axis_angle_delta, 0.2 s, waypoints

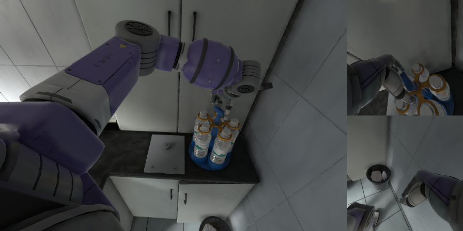R 116 -227 605, -14 24 -96, 95 -24 -20, 0, tips 15 36 125, 17 53 126, 7 44 74, -10 40 66. L 544 203 1084, 0 0 -100, -64 -77 1, 56, tips 16 1 124, 15 -94 126, 6 -44 72, -10 -41 64. Base. Head 40 40. Camera 67 55 1445, 59 49 -64, 64 -77 0

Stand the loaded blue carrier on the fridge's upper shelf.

right gripper: 0.0; thumb: 0.0 0.5 0.0; index: 0.0 -0.3 0.0; middle: 0.0 0.0 0.0; ring: 0.0 0.0 -0.1
left position: 0.0 0.0 0.0; gripper: 5.5; thumb: 0.0 0.0 0.0; index: 0.0 0.0 0.0; middle: 0.0 0.0 0.1; ring: 0.0 0.1 0.1
base: 0.0 0.0 0.0
